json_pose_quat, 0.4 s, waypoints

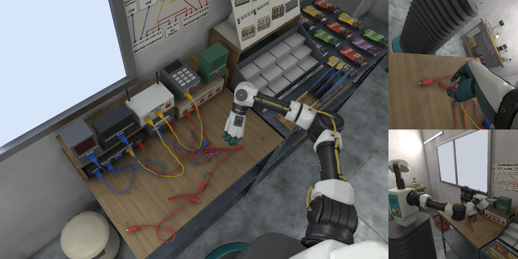R 338 -489 907, 16 9 -98, -26 96 4, 8, tips 15 30 124, 15 64 126, 7 43 74, -10 41 66, -21 39 59. Base. Camera 329 121 1967, 14 -49 -86, -94 -35 5
{"arm": {"position": [0.338, -0.489, 0.907], "rotation": [0.087, -0.128, 0.987, 0.034], "gripper": 0.008, "thumb": [0.015, 0.030, 0.124], "index": [0.015, 0.064, 0.126], "middle": [0.007, 0.043, 0.074], "ring": [-0.010, 0.041, 0.066], "little": [-0.021, 0.039, 0.059]}, "base": [0.000, 0.000, 0.000]}

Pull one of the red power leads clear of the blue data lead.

{"arm": {"position": [0.339, -0.489, 0.936], "rotation": [0.088, -0.128, 0.987, 0.035], "thumb": [0.014, 0.030, 0.124], "index": [0.015, 0.063, 0.126], "middle": [0.006, 0.043, 0.075]}}
